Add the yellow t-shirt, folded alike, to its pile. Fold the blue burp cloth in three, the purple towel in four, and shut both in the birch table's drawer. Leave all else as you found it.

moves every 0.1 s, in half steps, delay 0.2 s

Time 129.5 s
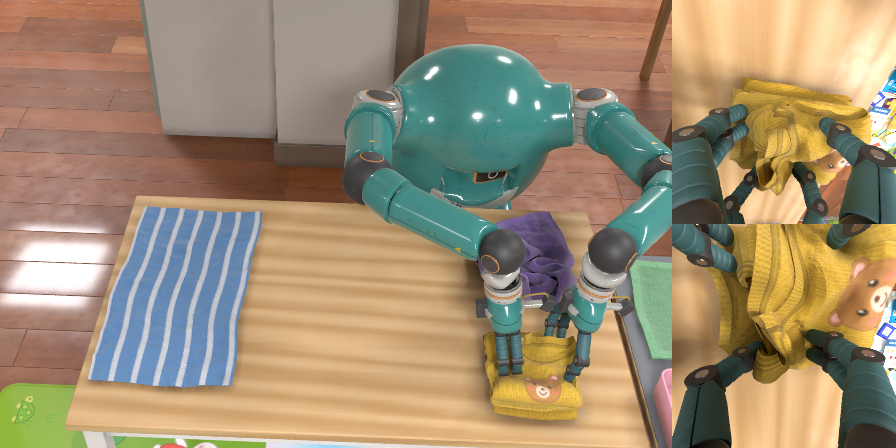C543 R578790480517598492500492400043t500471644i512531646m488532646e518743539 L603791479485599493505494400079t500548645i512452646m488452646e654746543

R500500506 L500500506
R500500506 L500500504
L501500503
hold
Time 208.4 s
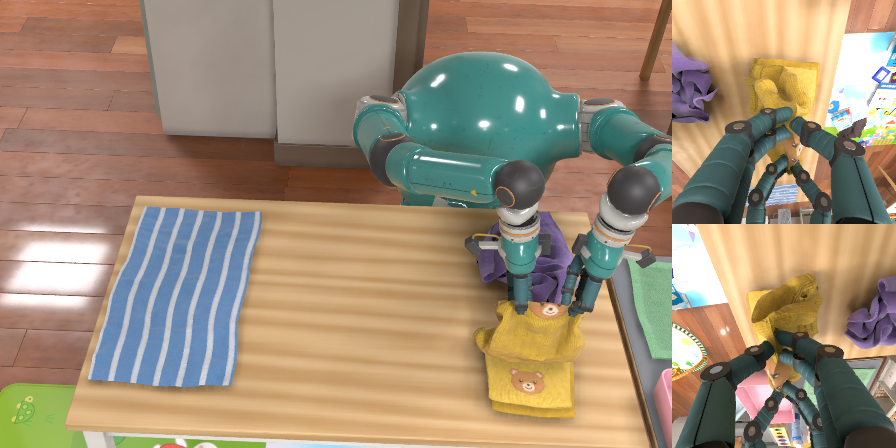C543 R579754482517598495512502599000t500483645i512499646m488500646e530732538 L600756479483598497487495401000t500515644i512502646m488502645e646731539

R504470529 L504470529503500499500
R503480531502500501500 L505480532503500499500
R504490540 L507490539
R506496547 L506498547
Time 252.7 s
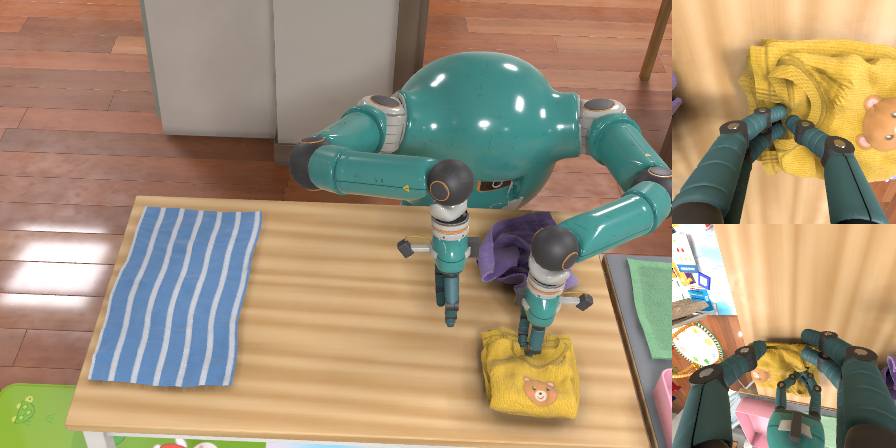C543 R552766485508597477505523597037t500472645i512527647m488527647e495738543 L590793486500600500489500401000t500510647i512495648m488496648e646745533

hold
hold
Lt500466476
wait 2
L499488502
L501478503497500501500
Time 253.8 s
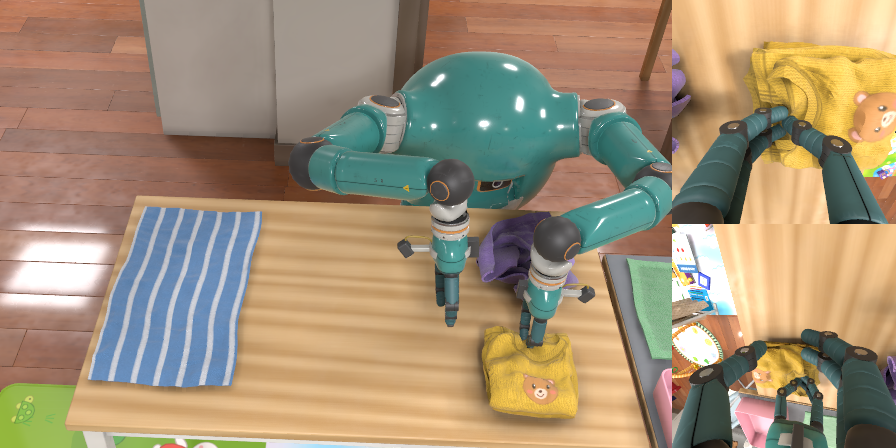C543 R552766485508597477505523597037t500472645i512527647m488527647e495738543 L590788486500600499488499401000t500506646i512496647m488496648e647743534

L502490507
L501492509
L500494511
L502496511
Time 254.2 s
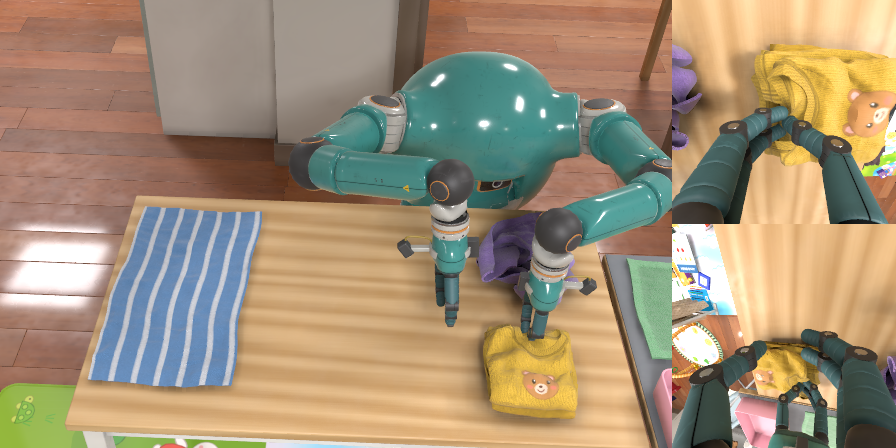C543 R552766485508597477505523597037t500472645i512527647m488527647e495738543 L590786488500600499489499401000t500506646i512496647m488496648e647742534

L501498513
L501498515
L502498518
L503498516
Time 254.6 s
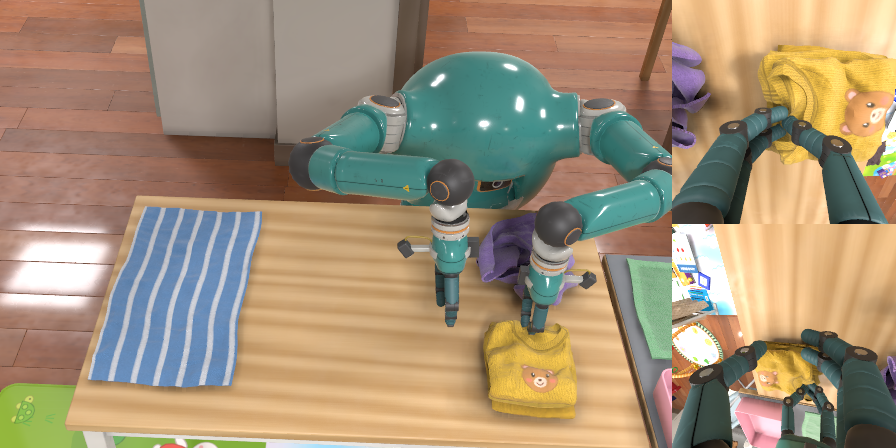C543 R552766485508597477505523597037t500472645i512527647m488527647e495738543 L591785491500600499489499401000t500506646i512496647m488496648e649741535

L501500509
L499500504500500500500
L500500500
hold
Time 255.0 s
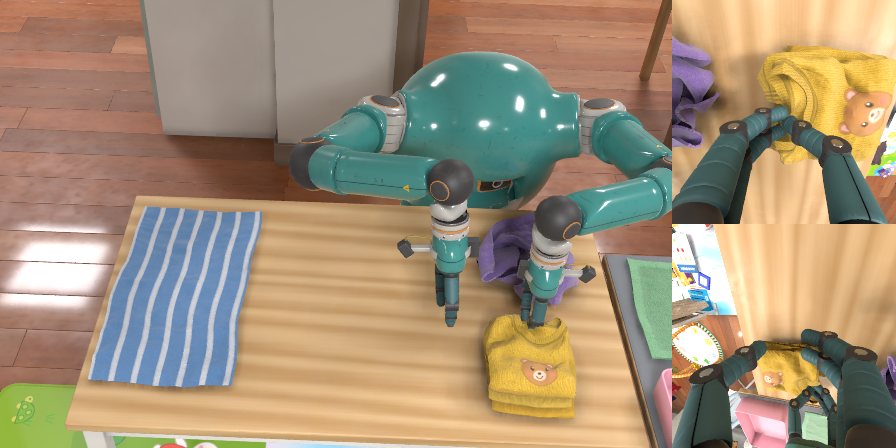C543 R552766485508597477505523597037t500472645i512527647m488527647e495738543 L591785493500600499489499401000t500506646i512496647m488496648e652741535

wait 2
L500506500503500499500
L499514497504500500500
L500516496506500500500
L500514496506500500500
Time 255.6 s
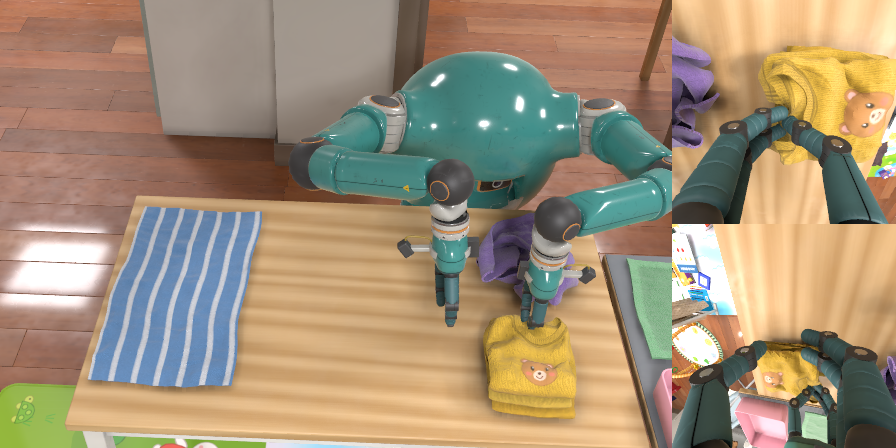C543 R552766485508597477505523597037t500472645i512527647m488527647e495738543 L591785493500600500489500401000t500506646i512496647m488496648e651741535

L500514496507500498500
L500516496507500498500
L499516497506500500500
L501514498506500500500
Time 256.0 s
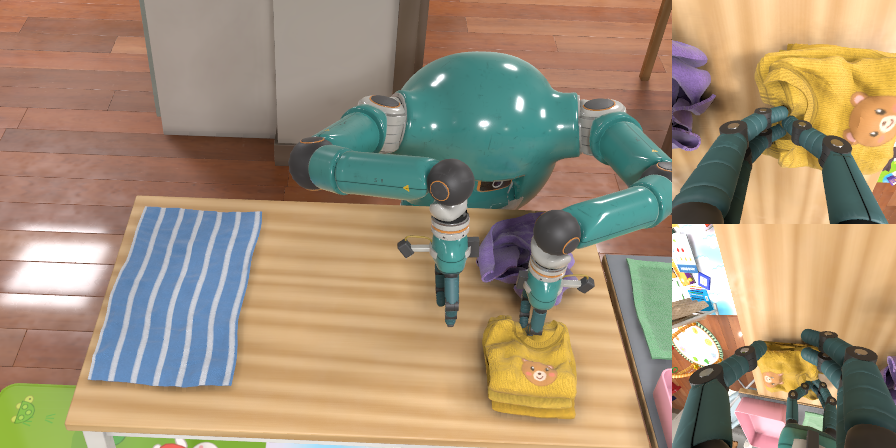C543 R552766485508597477505523597037t500472645i512527647m488527647e495738543 L591789492501600505489505401000t500506646i512496647m488496648e649743534

L501508498
hold
hold
hold
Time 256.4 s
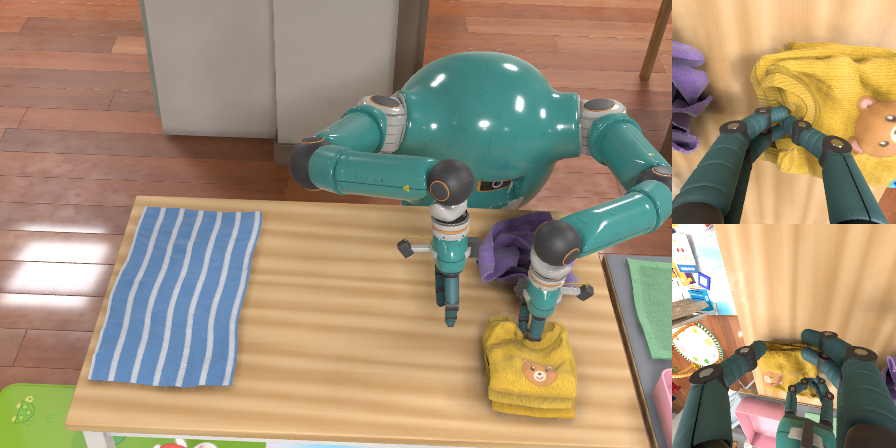C543 R552766485508597477505523597037t500472645i512527647m488527647e495738543 L591791492501600508489508401000t500506646i512496647m488496648e648745533

L499500502t500469478i500523486m500526484
L500500504t500485489i500508493m500511492
L502500507t500509498i500488499m500488498
L502500507t500521500i500477500m500477499
L500500506t500525501i500475501m500475500
L500500506t500519501i500482501
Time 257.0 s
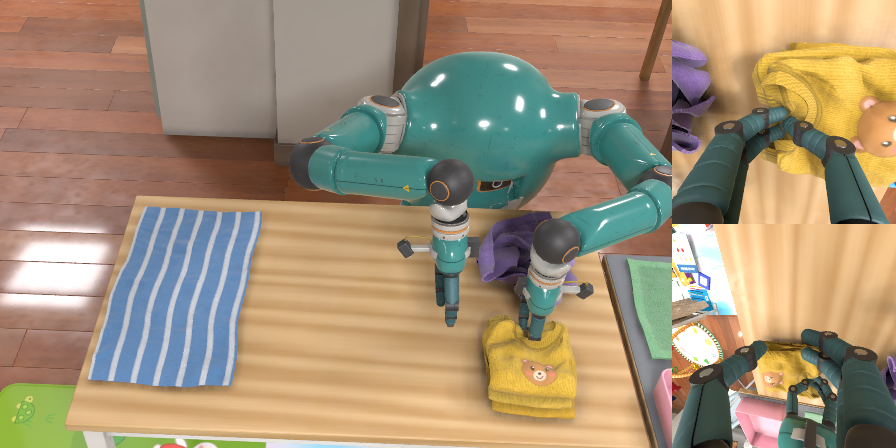C543 R552766485508597477505523597037t500472645i512527647m488527647e495738543 L591791493501600508489508401000t500508644i512492645m488493646e649745533

L500500504t500507500i500493500m500493500
L500498504i500499500
L500498504
L500498504t500499500
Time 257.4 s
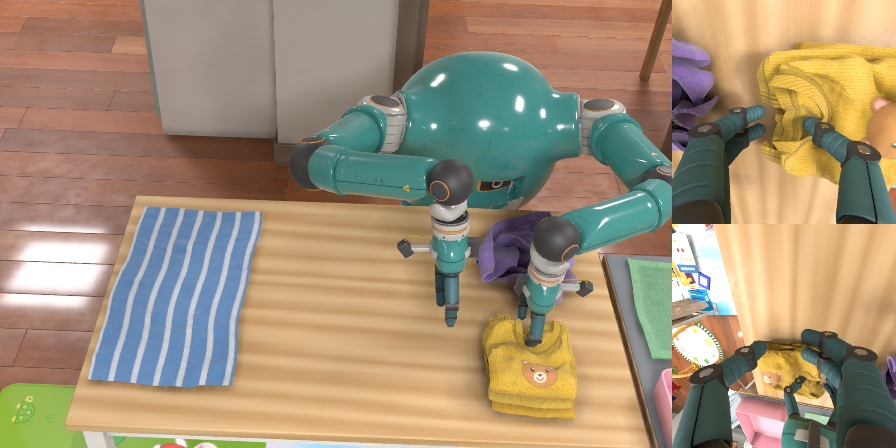C543 R552766485508597477505523597037t500472645i512527647m488527647e495738543 L591791494500600508489508401041t500529645i512472646m488472646e650745534

L501494503
L501486503498498499500
L501478503496498500500
L500472504494498500500
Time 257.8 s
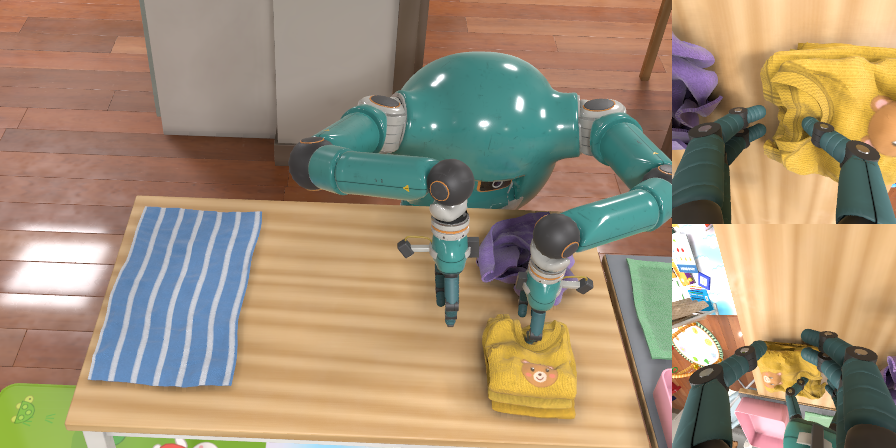C543 R552766485508597477505523597037t500472645i512527647m488527647e495738543 L591790495500600508489508401039t500529645i512472646m488472646e650744534

L501470503492498499500
L501470503491498501500
L504472501493498502500
L506474500493498502500e510480508
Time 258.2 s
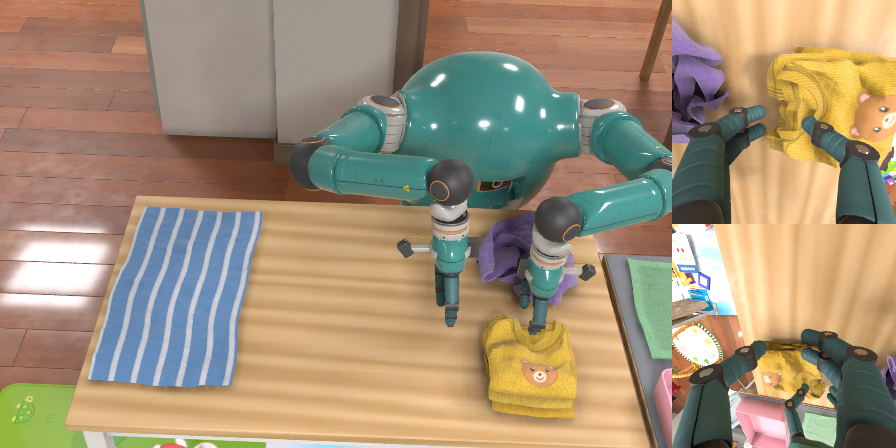C543 R552766485508597477505523597037t500472645i512527647m488527647e495738543 L591784496500600503491503400039t500529645i512472646m488472646e651741535

L510474497491498501500e514480509
L513474494491498501500e514486508
L516474491492498504500e520486510
L519474490490498505500e524488509
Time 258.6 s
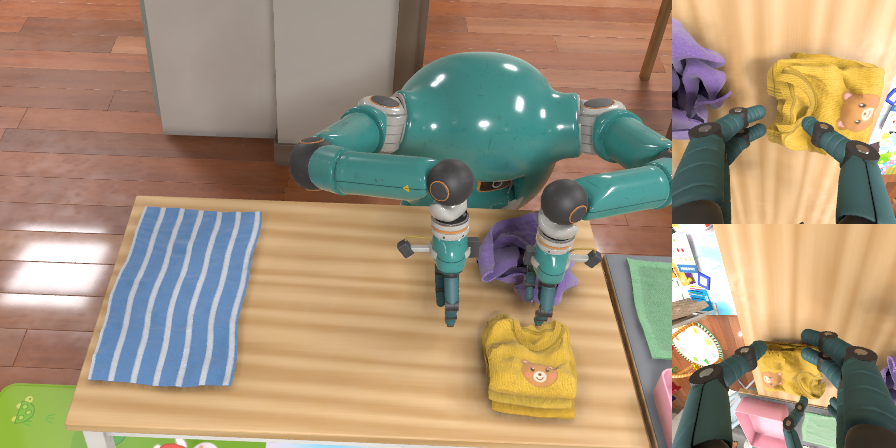C543 R552766485508597477505523597037t500472645i512527647m488527647e495738543 L593778495499600496492496400039t500529645i512472646m488472646e654737537

L523474489490498505500e526488510
L526474488490498505500e528490511
L529474485490498505500
L530474483489498507500
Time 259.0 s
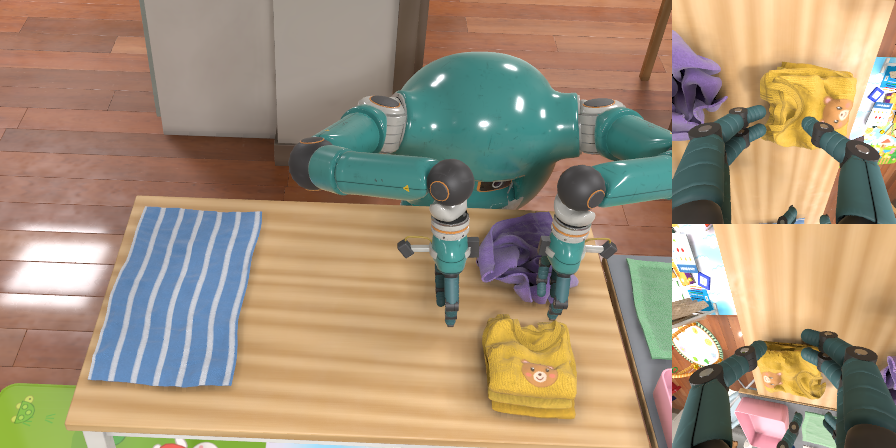C543 R552766485508597477505523597037t500472645i512527647m488527647e495738543 L597772493496599489494489401039t500529645i512472646m488472646e659734539

L532472482486498508500
L532474484487498506500
L519486490
L506496496
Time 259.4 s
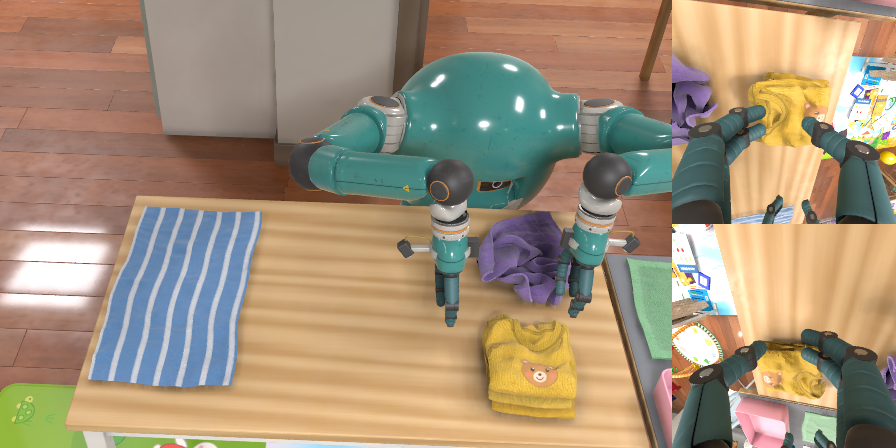C543 R552766485508597477505523597037t500472645i512527647m488527647e495738543 L604766489491598480496479402039t500529645i512472646m488472646e666733541

L501500498500500500500
hold
hold
B500498500
B500496500
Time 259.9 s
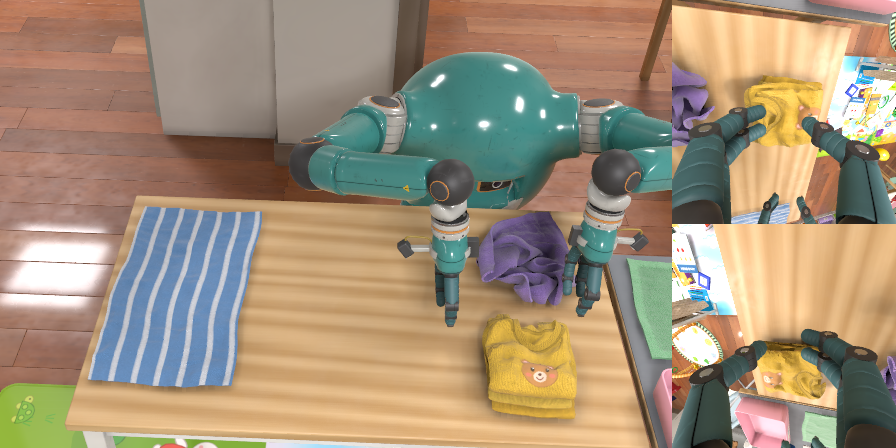C543 R552766485508597477505523597037t500472645i512527647m488527647e495738543 L606765488491597478497478403039t500529645i512472646m488472646e668732542

B500493499
B500489499
B499486499
B499483499
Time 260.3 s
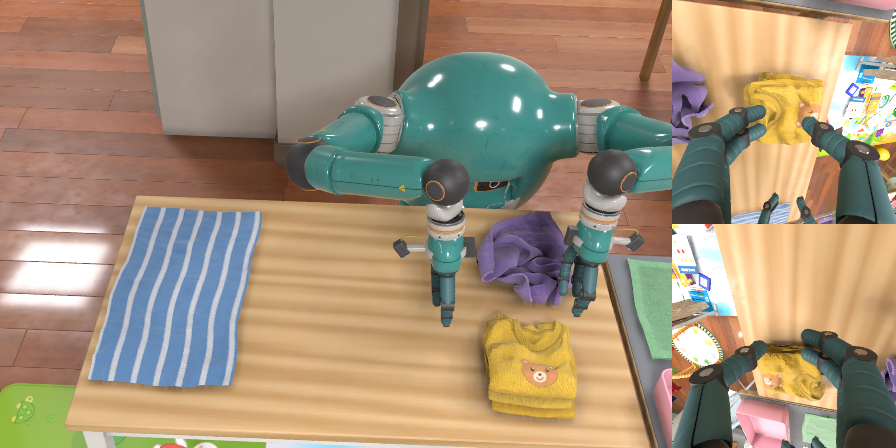C543 R549766485508597477505523597037t500472645i512527647m488527647e493738543 L603765488491597478496478403039t500529645i512472646m488472646e666733542

L499500502 B499480499
B500478499
B500476498
B499473498
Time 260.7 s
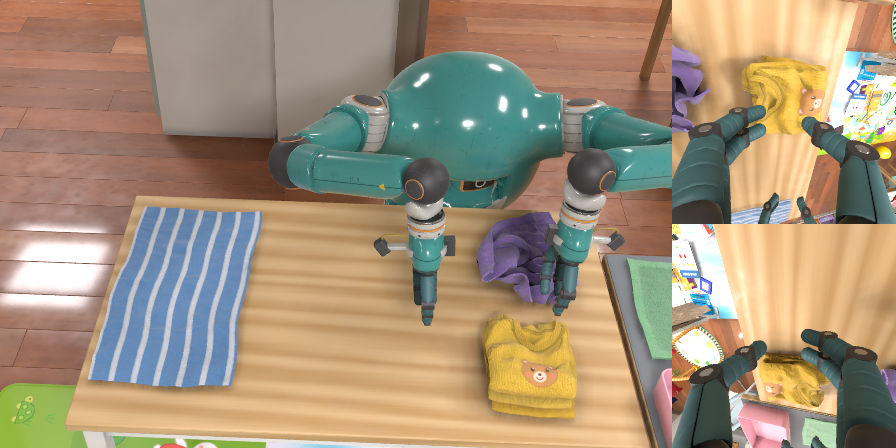C543 R541766486508597477505523597037t500472645i512527647m488527647e486738544 L595765488491597478496478403039t500528645i512472646m488472646e659733542

B499471498
B499469498
B499467497
B499465497
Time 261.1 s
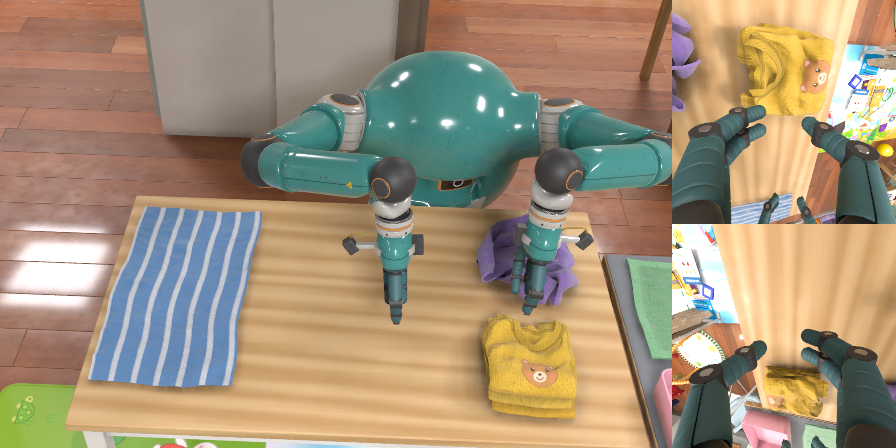C543 R528766486508597477506523597037t500472645i512527647m488527647e473738545 L582765489491597478496478403039t500529645i512472646m488472646e647733542

B499464497
B499463497
B499462497
B499461498
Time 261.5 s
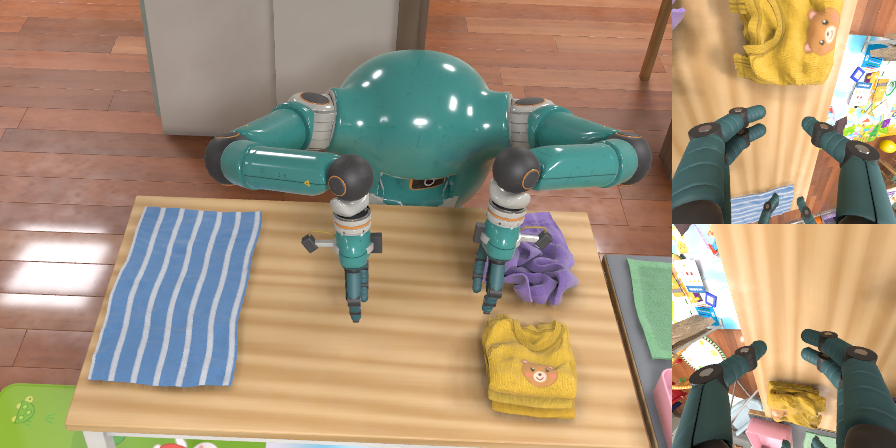C543 R511766487507597477507523597037t500472645i512527647m488527647e457738546 L565765489490597478495478403039t500529645i512472646m488472646e631733542

B499462498
B499461497
B499461497
B499461497
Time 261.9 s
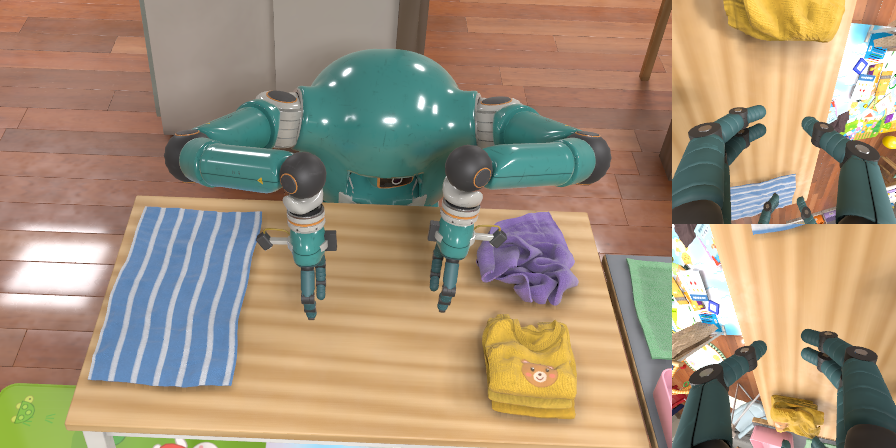C543 R493766488507597477507523597037t500472645i512527647m488527647e440738548 L547765490490597478494478403039t500529645i512472646m488472646e613733542

B499462497
B499464497
B499465498
B499466498
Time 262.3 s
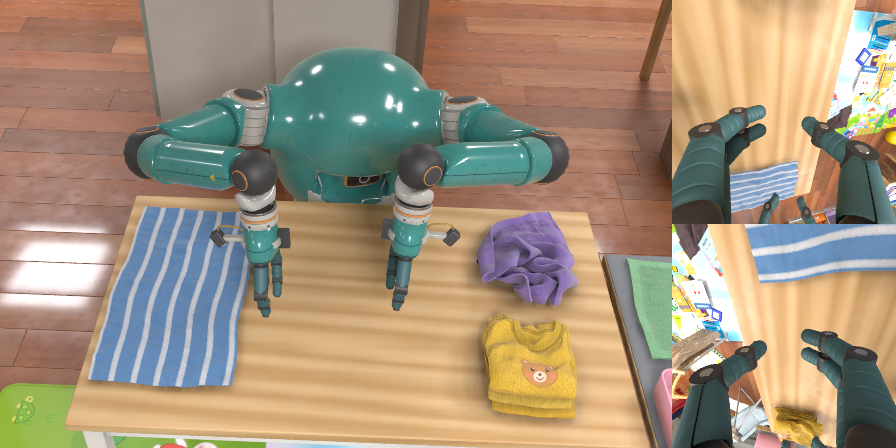C543 R474766490507597477508523597037t500472645i512527647m488527647e422738550 L528765491490597478493478403039t500529645i512472646m488472646e595733542

B499467498
B499469497
B499471498
B499474498
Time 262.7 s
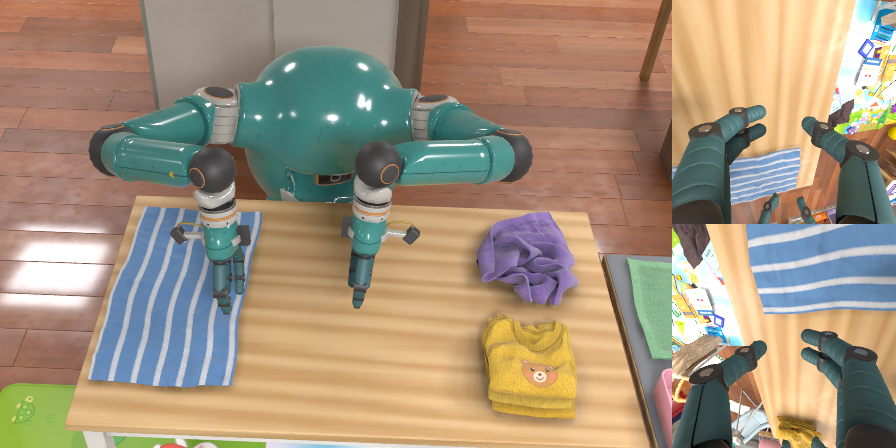C543 R458766491507597477509523597037t500472645i512527647m488527647e406738551 L512765492490597479492478403039t500529645i512472646m488472646e579733543

B499476498
B500478498
B500481499
B500483499
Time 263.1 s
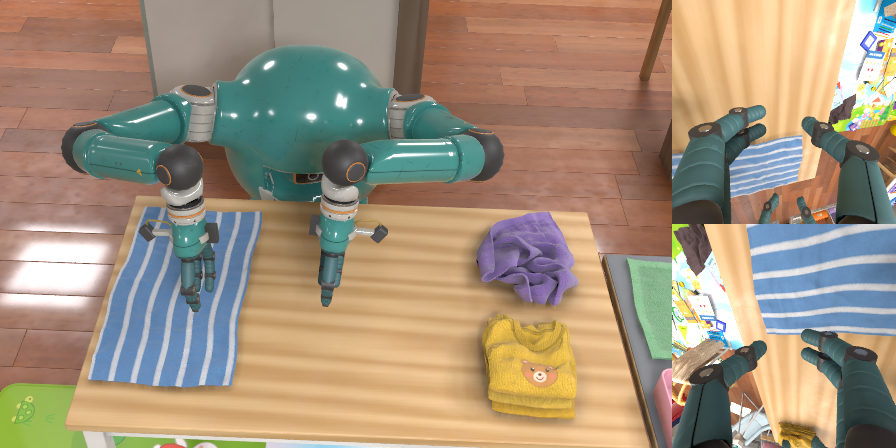C543 R446766492507597477510523597037t500472645i512527647m488527647e393738553 L500765492490597479492478403039t500528645i512472646m488472646e566733543

B499486499
B499490499
B500493499
B500496500
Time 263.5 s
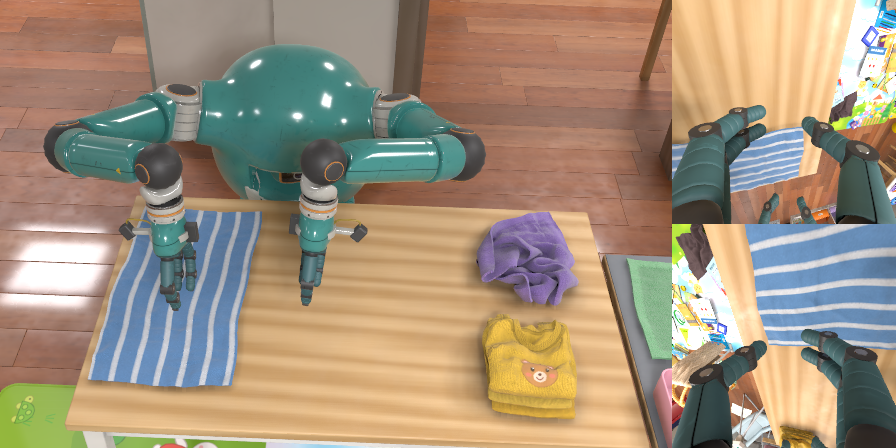C543 R438766493507597477510522597037t500472645i512527647m488527647e385738554 L492765493490597479491478403039t500529645i512472646m488472646e558733543

hold
B500499500
hold
B500497500
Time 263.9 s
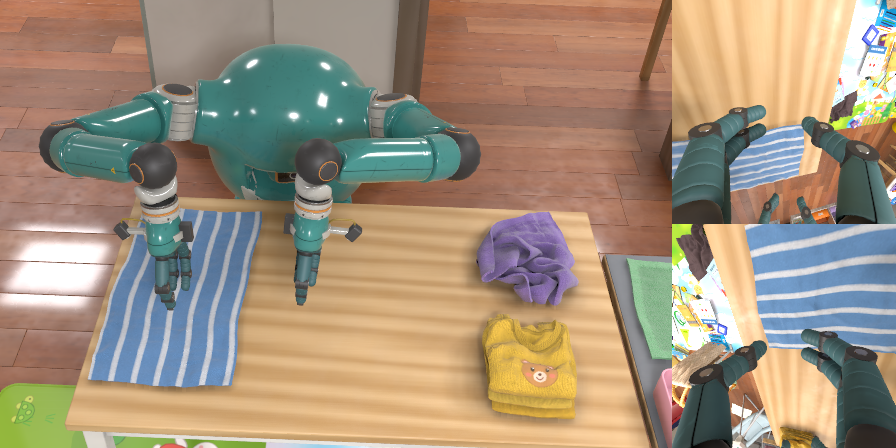C543 R437766493507597477510523597037t500472645i512527647m488527647e383738554 L491765493490597479491478403039t500529645i512472646m488472646e556733544

B500496500
B500495500
B500495499
B500494499
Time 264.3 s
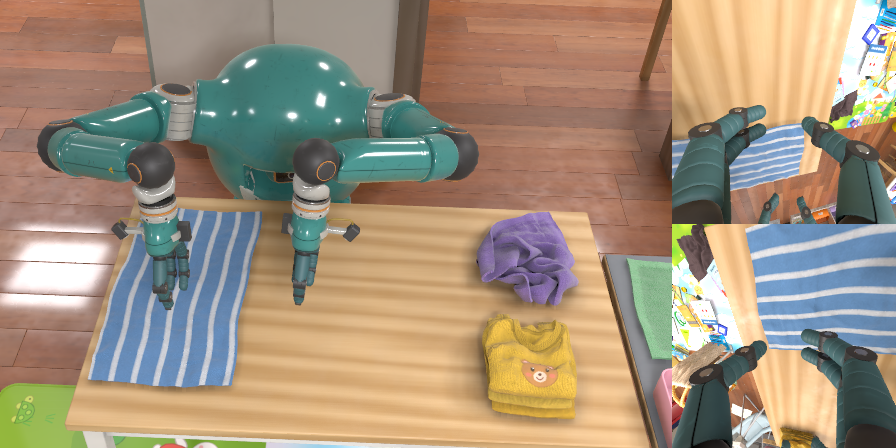C543 R435766493507597477510523597037t500472645i512527647m488527647e382738554 L490765493490597479491478403039t500528645i512472646m488472646e555733544

B500494499
B500493500
B500492500
B500491500
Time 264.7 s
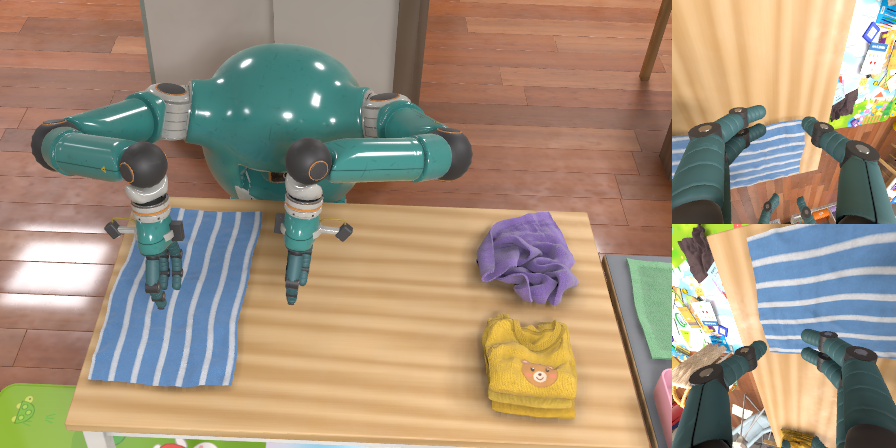C543 R432766493506597477510523597037t500472645i512527647m488527647e379738555 L487765493490597479491478403039t500529645i512472646m488472646e552733544

B499491499
B499491499
B500490499
B500490499
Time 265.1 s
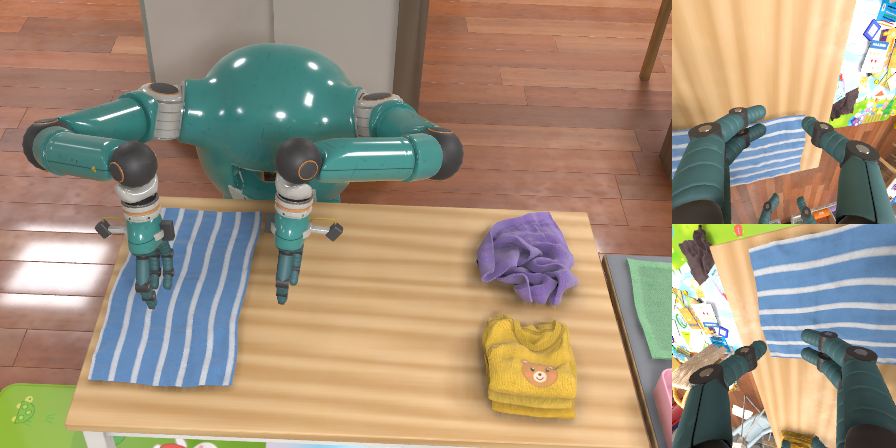C543 R428766494506597477510522597037t500472645i512527647m488527647e376738555 L482765494490597479491478403039t500529645i512472646m488472646e549733544

B500489499
B500489499
B500490500
B499490500
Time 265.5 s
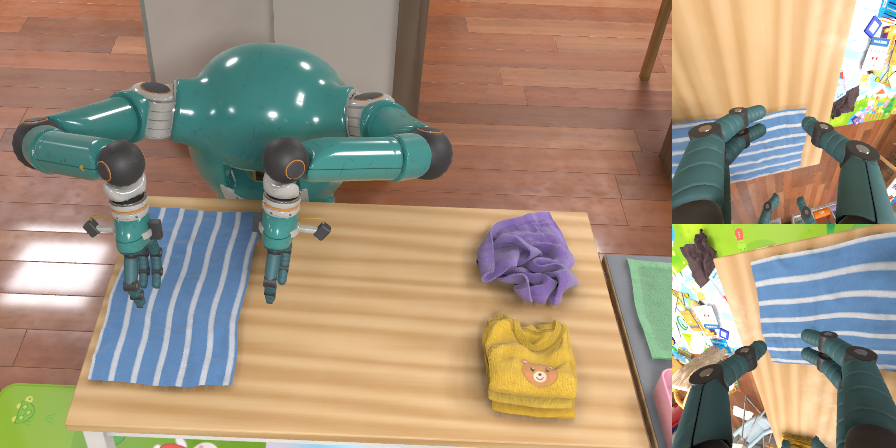C543 R423766494506597477511523597037t500472645i512527647m488527647e371738556 L477765494489597479491478403039t500529645i512472646m488472646e544733544

B499489499
B500489499
B500490499
B500491499
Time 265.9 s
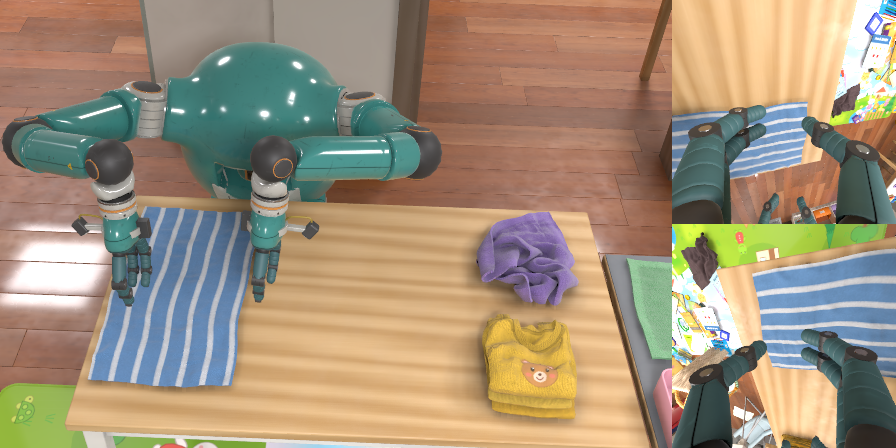C543 R418766495506597477511523597037t500472645i512527647m488527647e366738556 L473765494489597479491478403039t500529645i512472646m488472646e539733544

B500491499
B500491500
B500492500
B500493499
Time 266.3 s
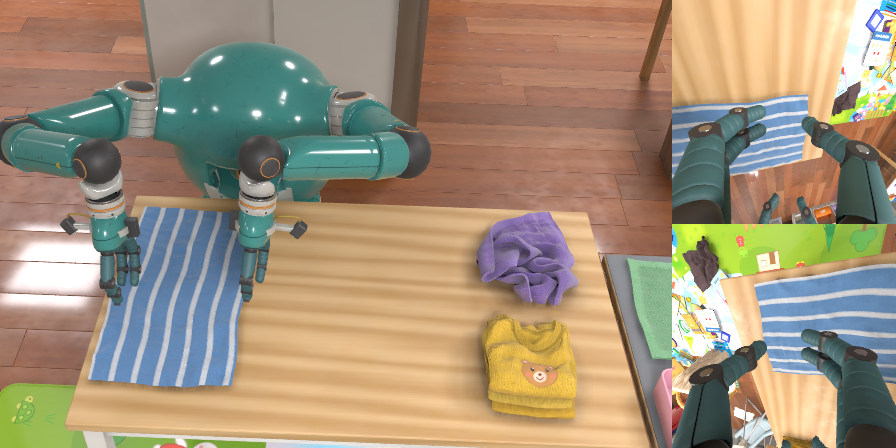C543 R414766495506597477511523597037t500472645i512527647m488527647e361738557 L468765495489597479490478403039t500529645i512472646m488472646e534733544

B499493499
B499494500
B500494500
B500495499
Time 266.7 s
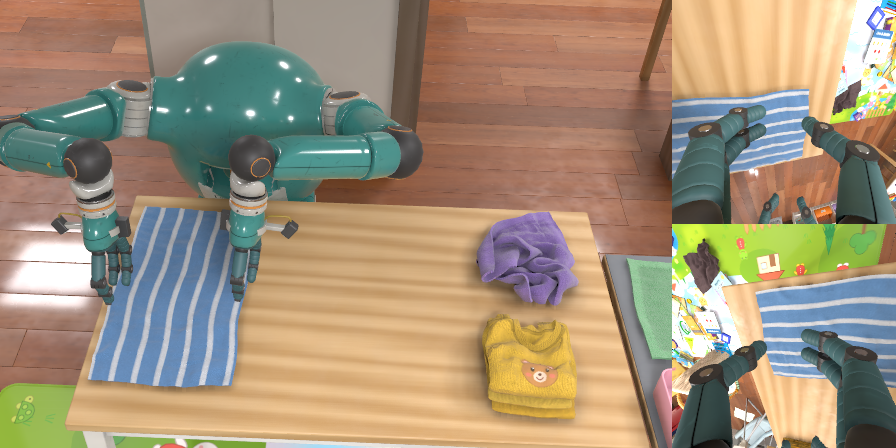C543 R410766495506597477511522597037t500472645i512527647m488527647e358738557 L464765495489597479490478403039t500529645i512472646m488472646e531733545

B500496499
hold
B500499500
hold
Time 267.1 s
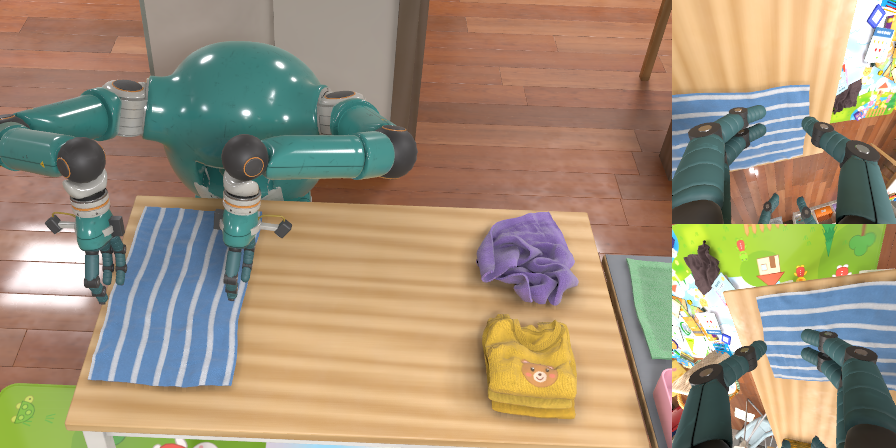C543 R408766496506597477511523597037t500472645i512527647m488527647e356738558 L462765495489597479490478403039t500529645i512472646m488472646e528733545

hold
hold
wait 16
R496516488504498501500t500505500i500495500m500495500 L494518487505498498500t500496500i500504500m500504500
R494534476510496502500 L488534474508496496500
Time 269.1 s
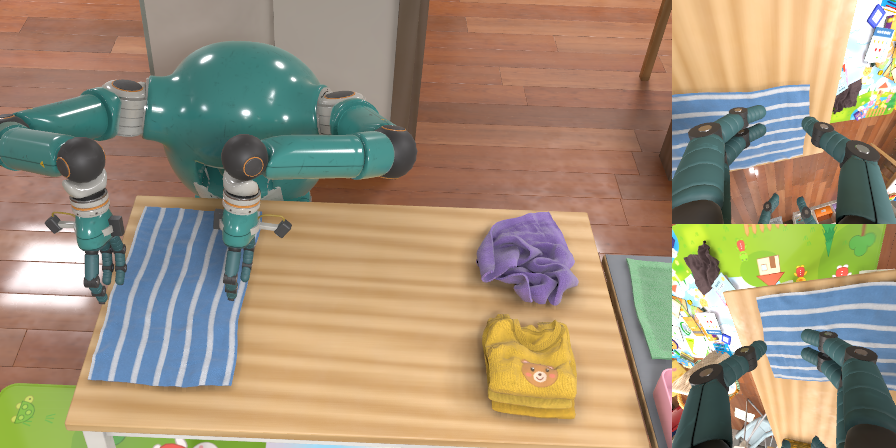C543 R408766496506597477511523597037t500472645i512527647m488527647e355738558 L462765495489597479490478403039t500529645i512472646m488472646e528733545

R492542469512496502500t500503499i500497499m500497499 L486542469510496495500t500496500i500504500m500504500
R492538471511496504500t500512496i500490497m500490497 L489540472510496495500i500501500m500501500
R493534474509496504500t500504499i500496499m500496499 L490540475510496497500t500489497i500508498m500508498
R495536474510498502500t500509497i500492498m500492498 L489538472508496496500t500497500i500502500m500502500
